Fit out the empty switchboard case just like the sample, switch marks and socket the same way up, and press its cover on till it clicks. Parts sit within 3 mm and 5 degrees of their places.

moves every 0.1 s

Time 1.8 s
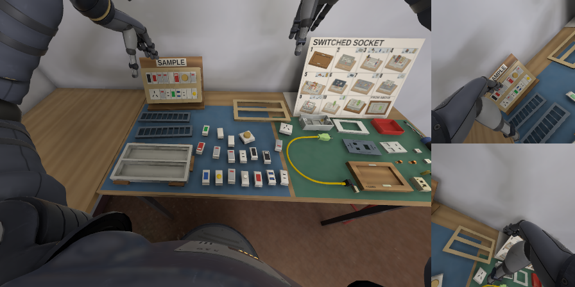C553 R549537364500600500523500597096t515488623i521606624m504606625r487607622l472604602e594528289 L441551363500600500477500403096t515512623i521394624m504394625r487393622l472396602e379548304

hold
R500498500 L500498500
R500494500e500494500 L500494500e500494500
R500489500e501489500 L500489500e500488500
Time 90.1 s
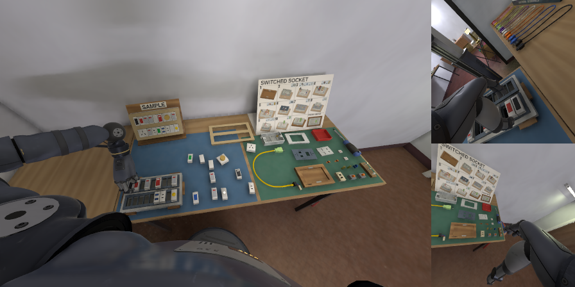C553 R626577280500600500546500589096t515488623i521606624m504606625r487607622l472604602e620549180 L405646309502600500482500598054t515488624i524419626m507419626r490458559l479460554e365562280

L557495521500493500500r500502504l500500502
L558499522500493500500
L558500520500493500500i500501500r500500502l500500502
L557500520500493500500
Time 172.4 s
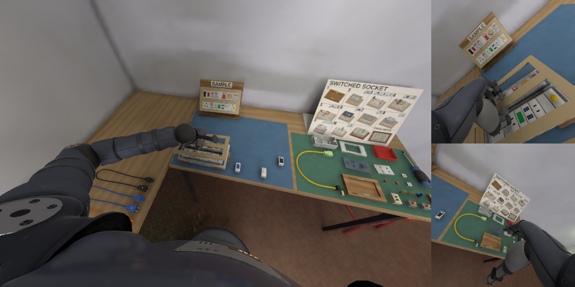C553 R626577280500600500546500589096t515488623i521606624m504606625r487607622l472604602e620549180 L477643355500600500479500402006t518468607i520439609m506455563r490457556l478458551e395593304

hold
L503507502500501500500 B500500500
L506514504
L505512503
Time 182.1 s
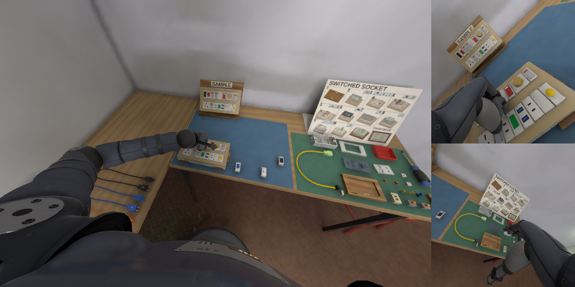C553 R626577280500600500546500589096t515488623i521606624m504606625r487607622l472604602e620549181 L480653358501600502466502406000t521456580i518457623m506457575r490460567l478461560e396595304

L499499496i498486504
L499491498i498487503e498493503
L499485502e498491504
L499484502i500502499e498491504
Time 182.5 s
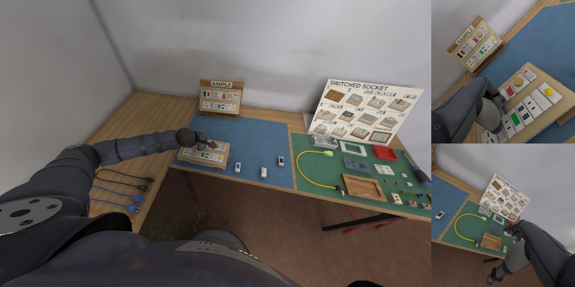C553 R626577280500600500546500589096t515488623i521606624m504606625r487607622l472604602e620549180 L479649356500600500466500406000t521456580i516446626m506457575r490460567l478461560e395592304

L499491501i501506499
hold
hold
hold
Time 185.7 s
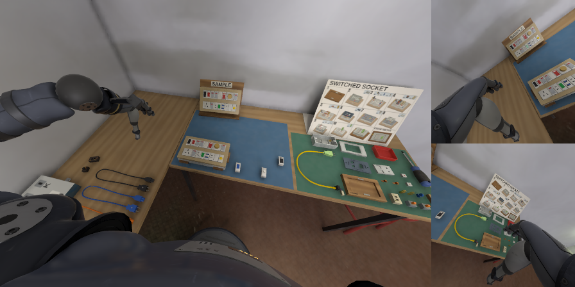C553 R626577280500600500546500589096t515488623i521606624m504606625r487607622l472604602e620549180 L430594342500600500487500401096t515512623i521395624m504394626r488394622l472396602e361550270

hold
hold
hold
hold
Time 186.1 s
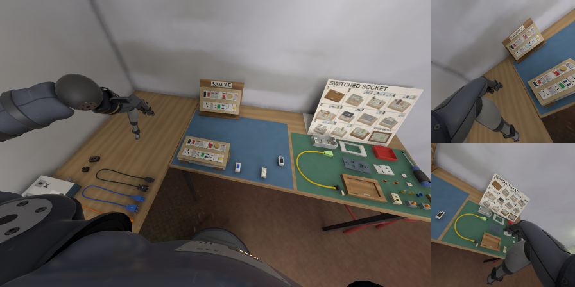C553 R626577280500600500546500589096t515488623i521606624m504606625r487607622l472604602e620549180 L430594342500600500487500401096t515512623i521395624m504394626r488394622l472396602e361550271

hold
hold
hold
hold
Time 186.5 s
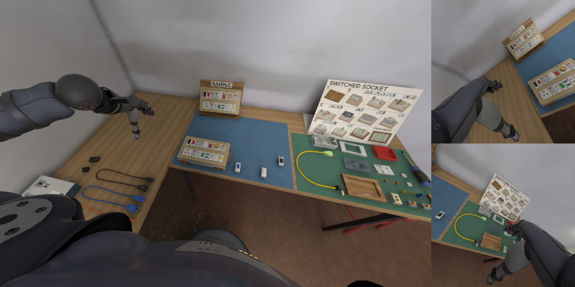C553 R626577280500600500546500589096t515488623i521606624m504606625r487607622l472604602e620549180 L430594342500600500487500401096t515512623i521395624m504394626r488394622l472396602e361550271

hold
hold
hold
hold
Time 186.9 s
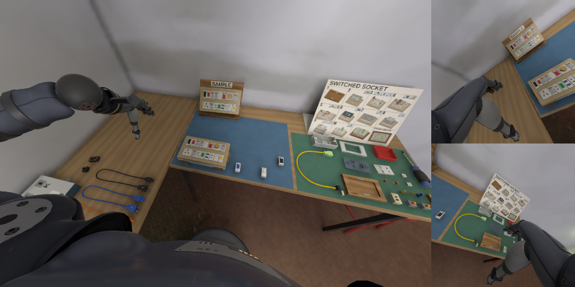C553 R626577280500600500546500589096t515488623i521606624m504606625r487607622l472604602e620549180 L430594342500600500487500401096t515512623i521395624m504394626r488394622l472396602e361550271

done
